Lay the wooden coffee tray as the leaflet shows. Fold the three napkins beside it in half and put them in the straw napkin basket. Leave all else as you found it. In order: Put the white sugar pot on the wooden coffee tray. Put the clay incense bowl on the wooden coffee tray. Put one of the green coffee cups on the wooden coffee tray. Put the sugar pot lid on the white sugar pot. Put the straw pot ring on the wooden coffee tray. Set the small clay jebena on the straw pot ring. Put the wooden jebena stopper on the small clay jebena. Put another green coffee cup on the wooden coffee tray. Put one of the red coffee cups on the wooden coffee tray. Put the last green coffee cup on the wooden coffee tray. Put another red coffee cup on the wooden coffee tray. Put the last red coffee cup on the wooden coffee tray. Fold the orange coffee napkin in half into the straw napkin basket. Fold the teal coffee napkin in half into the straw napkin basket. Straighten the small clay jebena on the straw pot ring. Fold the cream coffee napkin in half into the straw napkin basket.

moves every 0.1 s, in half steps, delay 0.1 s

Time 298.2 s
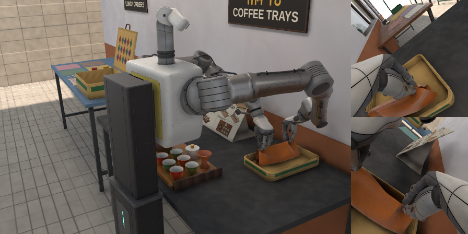C521 R632684640500600500455500589000t517542634i526556636m507557635r489546561e621583552 L596684621500600500454500589000t518454635i525442635m507450634r489453560e526595691

Rt501516494 Lt502480492
R499498498t501516494 L499498498t502480492
R502498493t501516494 L502500493t502480492
R504498488t501516494 L504500488t502480492
R506500481t501516494 L506500481t502480492
R507502477t501516494 L509500476t502480492
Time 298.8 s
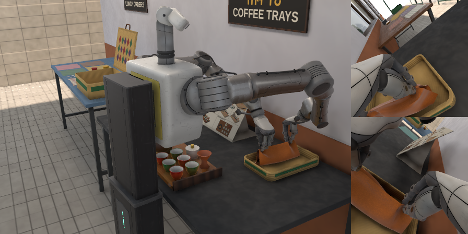C521 R633684639500600500455500589000t517542634i526556636m507557635r489546561e621583551 L597684620500600500454500589000t518454635i525442635m507450634r489453560e527595690

R510504473t501516494 L510504473500502500500t502480492
R512506473t501516494 L511508475t502480492
R510510473t501516494 L510512473t502480492
R508514474t501516494 L510512473502500499500t502480492
